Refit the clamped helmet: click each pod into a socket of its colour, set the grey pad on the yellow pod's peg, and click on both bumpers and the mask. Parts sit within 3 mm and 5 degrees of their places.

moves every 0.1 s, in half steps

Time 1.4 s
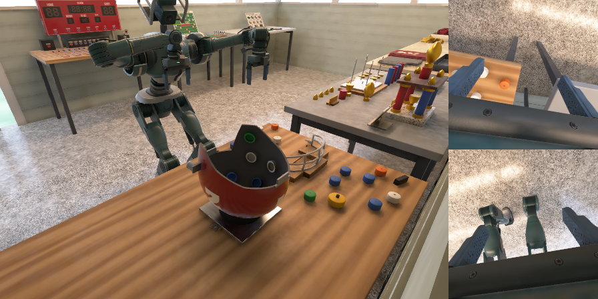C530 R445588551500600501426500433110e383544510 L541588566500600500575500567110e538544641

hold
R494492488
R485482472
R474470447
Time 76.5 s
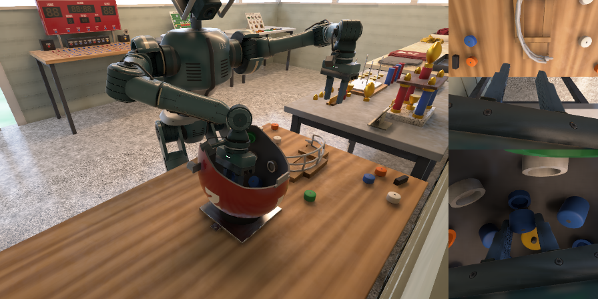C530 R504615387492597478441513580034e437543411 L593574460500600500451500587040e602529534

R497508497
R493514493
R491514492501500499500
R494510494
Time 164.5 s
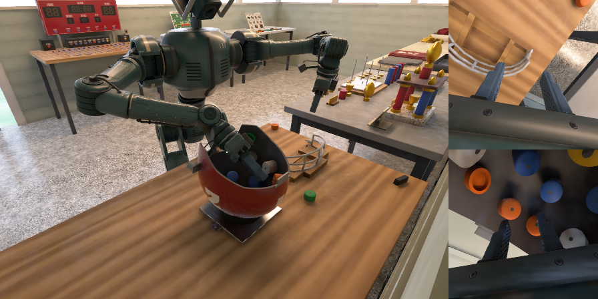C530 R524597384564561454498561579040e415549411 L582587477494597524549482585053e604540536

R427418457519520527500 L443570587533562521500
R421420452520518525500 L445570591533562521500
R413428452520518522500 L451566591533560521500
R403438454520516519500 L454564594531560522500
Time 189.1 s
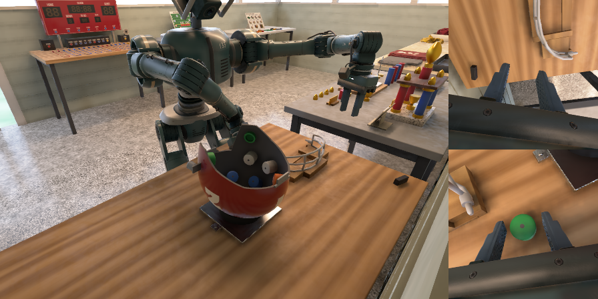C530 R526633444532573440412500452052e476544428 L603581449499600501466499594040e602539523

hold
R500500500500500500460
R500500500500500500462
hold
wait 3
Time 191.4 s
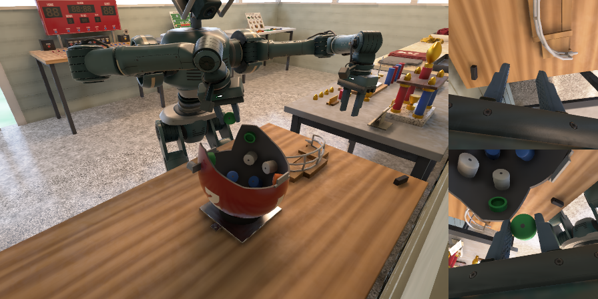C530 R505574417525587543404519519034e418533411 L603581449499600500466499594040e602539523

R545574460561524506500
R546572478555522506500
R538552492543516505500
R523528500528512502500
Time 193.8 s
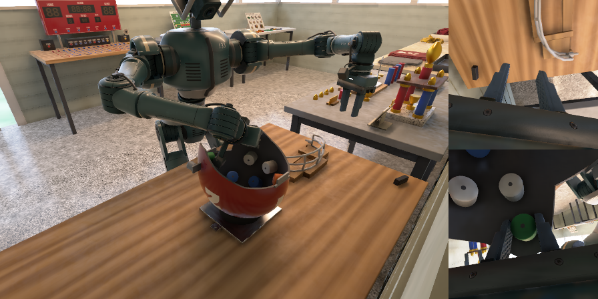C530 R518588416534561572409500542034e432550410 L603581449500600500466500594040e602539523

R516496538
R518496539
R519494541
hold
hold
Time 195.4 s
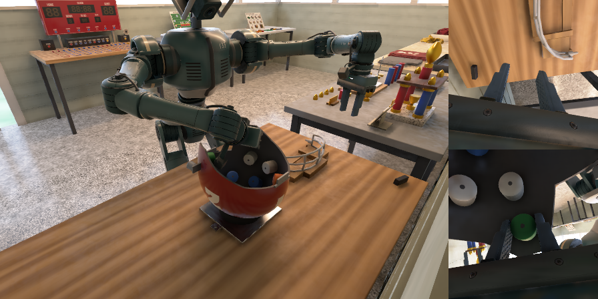C530 R518588416533559574409500541034e433551410 L603581449500600500466500594040e602539523

hold
R500500500500500500500
hold
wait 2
R500500500500500500510
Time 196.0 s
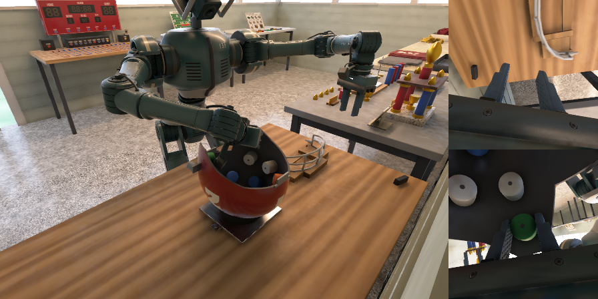C530 R518588416533559574409500541034e433551410 L603581449500600500466500594040e602539523

R500500500500500500506
hold
hold
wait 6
R493502482500498500522
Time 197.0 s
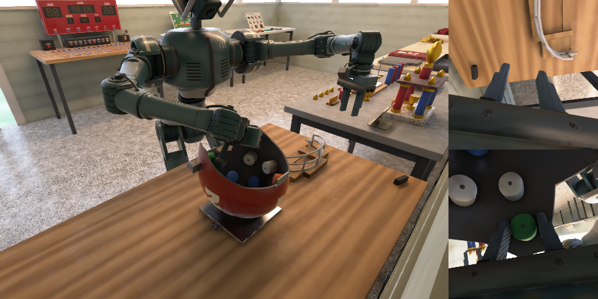C530 R518588416533559574409500541040e433551410 L603581449500600500466500594040e602539523

R485498466499498501500
R490468473492496506500
R500434489485492510500
R513416518482488513500 L501500501
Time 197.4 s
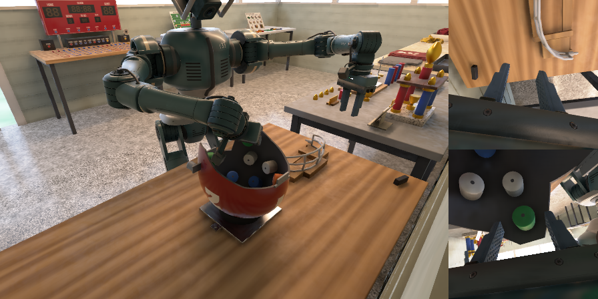C530 R516581411528564571407498538062e436546410 L603581449500600500466500594040e602539523

R523424545480488514500
R528454574482486513500
R530488593483486512500e523462511
R527518601483486509500
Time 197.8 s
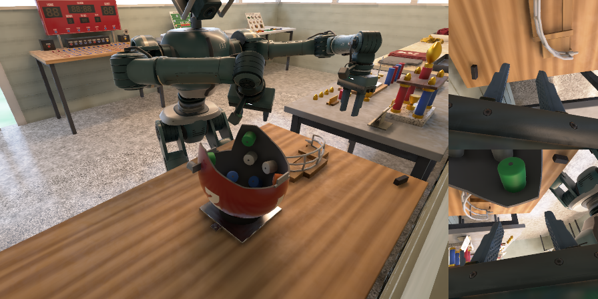C530 R522571426514576563404494529062e442535412 L603581449500600500466500594040e602539523

R523534603486488506500
R520546603487488504500
R520552600487488504500
R519556599487490502500e540496513
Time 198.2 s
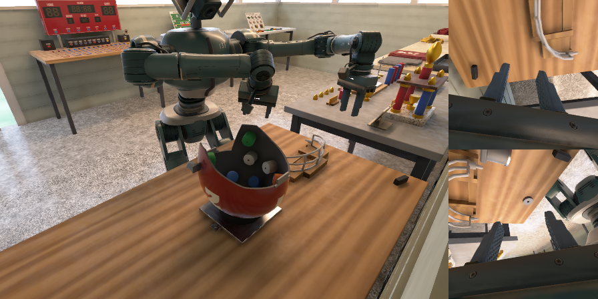C530 R526580449504583555402492520062e449534414 L603581449500600500466500594040e602539523

R516558596487490502500
R513558596489490500500
R514562597490490499500
R513564593490492499500
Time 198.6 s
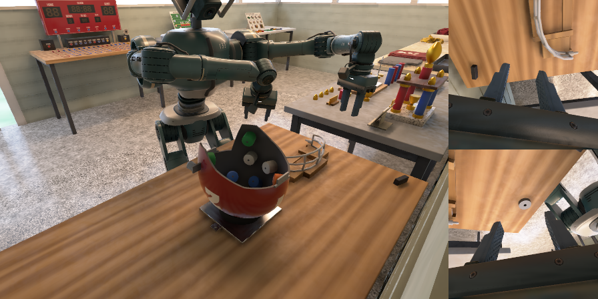C530 R530594471500588548401493513062e460534419 L603581449500600500466500594040e602539523

R513566590490492496500
R511570589491490494500
R509574586494490494500e560518539
R507576576497492494500
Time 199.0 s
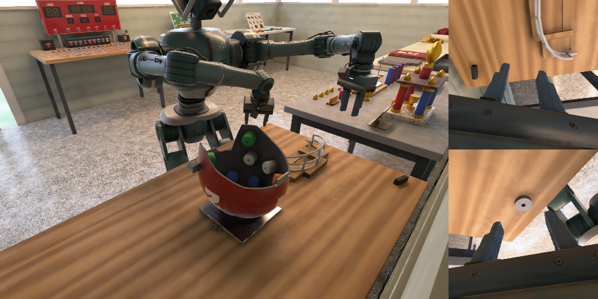C530 R532610490499591542400496507062e473538426 L603581449500600500466500594040e602539523

R505570564497492494500
R505558547499494496500
R503540528500498497500
R500520511500498497500
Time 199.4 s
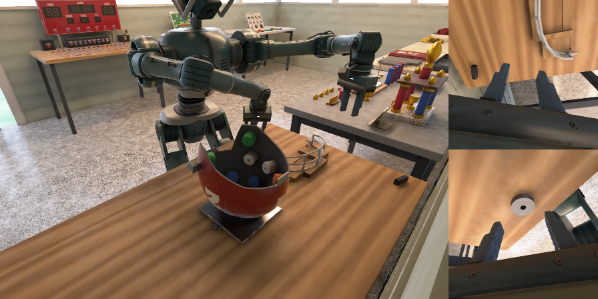C530 R533623501500591541400499503062e481544432 L603581449500600500466500594040e602539523

R500506503
hold
hold
R499514504
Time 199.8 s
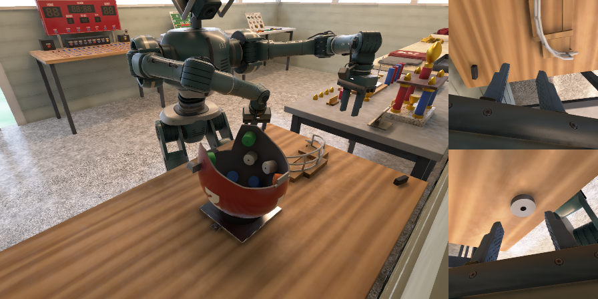C530 R533624502501591541400500502062e481544432 L603581449500600500466500594040e602539523

R497530511
R497538514500502500500
R500538514
R500536511
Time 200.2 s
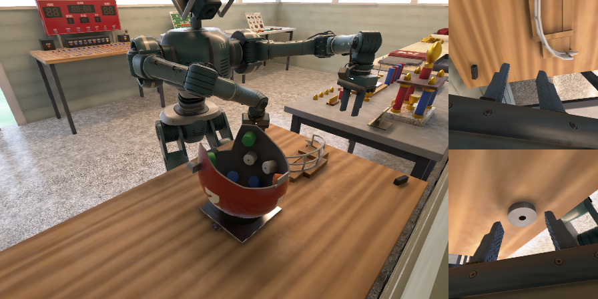C530 R532632505501591541400500503062e483549435 L603581449500600500466500594040e602539523

R500526508e503526506
R500514506
hold
hold
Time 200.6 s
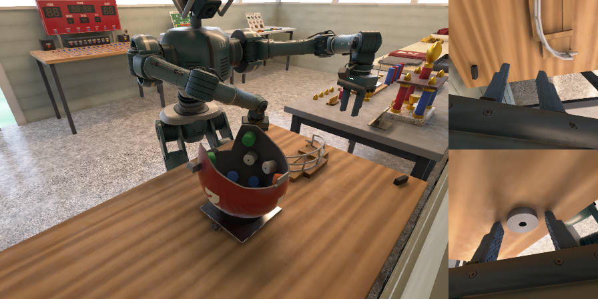C530 R532635505501591541400500503062e483552435 L603581449500600500466500594040e602538524

hold
R499500501500500500460
R500500500500500500460
R500500500500500500460
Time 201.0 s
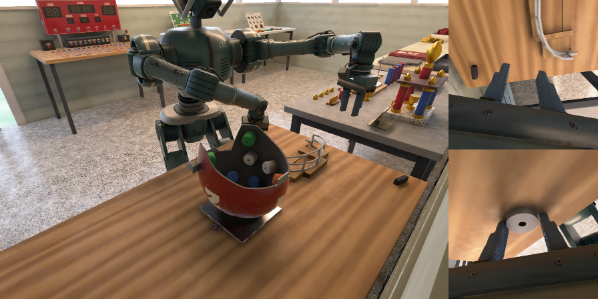C530 R532635506501591541400500503043e483552435 L603581449500600500466500594040e602538524

R500500500500500500460
R500500500500500500490
R500500500500500500490
R500500500500500500490
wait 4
R500476494500498500500
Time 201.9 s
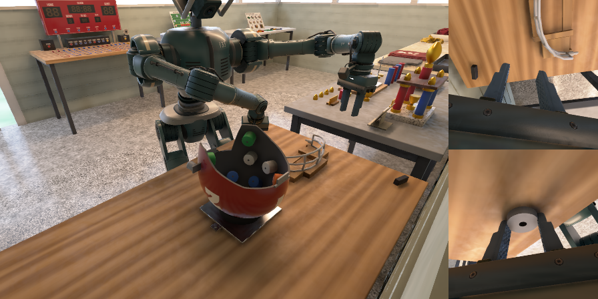C530 R532634506501591541400500502040e483552435 L603581449500600500466500594040e602538524

R501450487500496500500
R502430463499490501500
R505414438496486501500
R507410421496486501500
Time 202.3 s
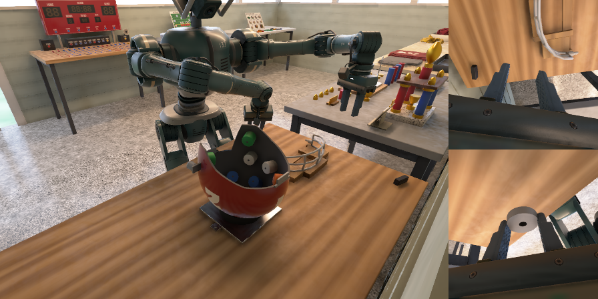C530 R533617496498592539400500495040e479545431 L603581449500600500466500594040e602538524

R506414411496488501500
R505420405496488501500
R505422402496488501500
R504426401494490500500
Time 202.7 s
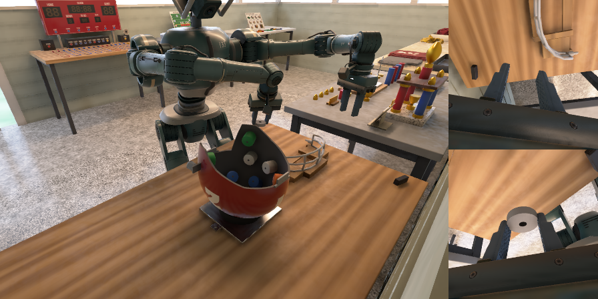C530 R534599474494593536401499486040e471536425 L603581449500600500466500594040e602538524

R504428398494490500500
R504432398496490499500
R501432395496492499500
R500436394496492499500
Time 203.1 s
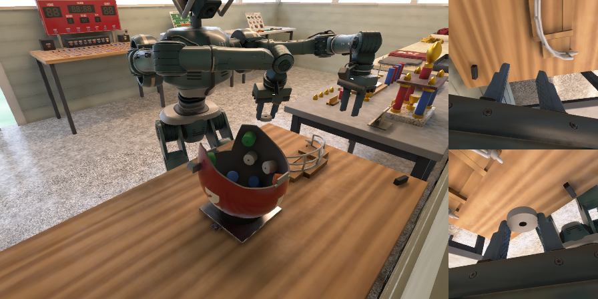C530 R535584451493594532402500479040e465531422 L603581449500600500466500594040e602538524

R498438393494490497500
R494446391494490497500
R490452390497490497500
R483464389497490497500
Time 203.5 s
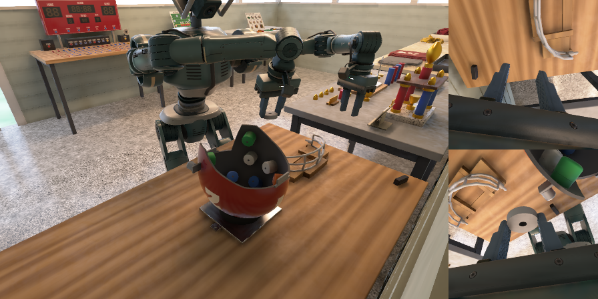C530 R533572427493595529404502471040e463527422 L603581449500600500466500594040e602538524

R477482389497490497500
R467508399500488500500
R459534413501486501500
R454562430504486504500
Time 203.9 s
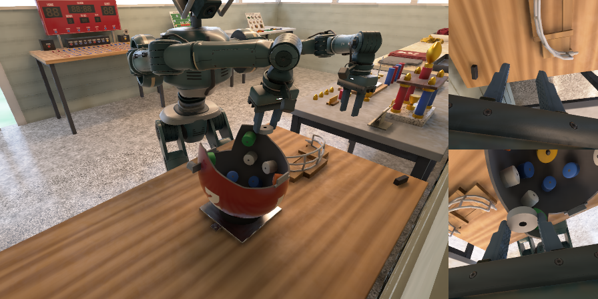C530 R526575406491595529407503462040e463530421 L603581449500600500466500594040e602538524

R451584444506486506500
R451602458507484507500
R454608470507484507500
R459610479507484507500
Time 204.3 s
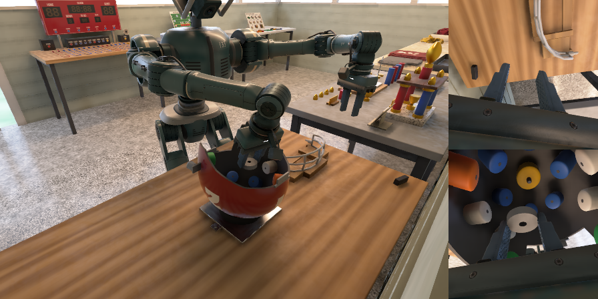C530 R515598397483593533412501452040e461542418 L603581449500600500466500594040e602538524

R469606486506486506500
R479586493503488506500
R489556497501492501500
R494528500500496500500
